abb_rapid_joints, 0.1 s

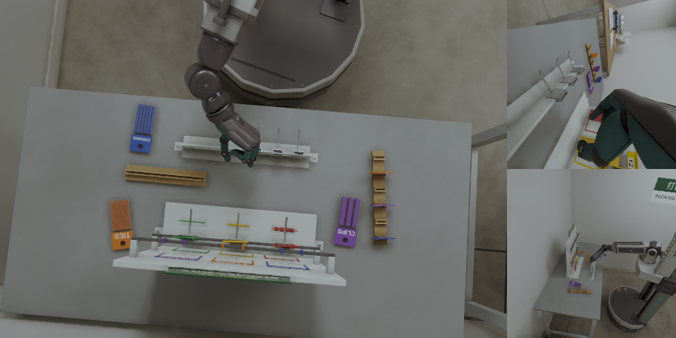R joints 6 69 31 61 -54 -150, 641 74 868, 70 8 -71, -12 99 -1, 22, tips 15 19 122, 15 76 123, 6 36 87, -9 32 78, -18 32 70. Torso joints 702. Base. Camera 764 152 2066, -9 -3 -99, -34 94 0
MoveAbsJ [6.0,69.3,30.8,61.0,-53.6,-150.5], vmax, fine, tool0;
g_MoveTo 21.6;
Set_thumb [15.4,19.3,121.5];
Set_index [15.2,75.7,122.6];
Set_middle [6.2,36.3,87.0];
Set_ring [-9.0,31.5,78.2];
Set_little [-18.4,32.0,70.4];
Set_torso [702.1];
Set_base [0.0,0.0,0.0];

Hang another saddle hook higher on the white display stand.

Set_thumb [15.3,19.6,121.5];
Set_index [15.1,75.9,122.6];
Set_middle [6.1,37.0,87.1];
Set_ring [-8.4,31.0,78.1];
Set_little [-17.7,32.4,70.2];
Set_base [-8.2,-31.7,0.0];
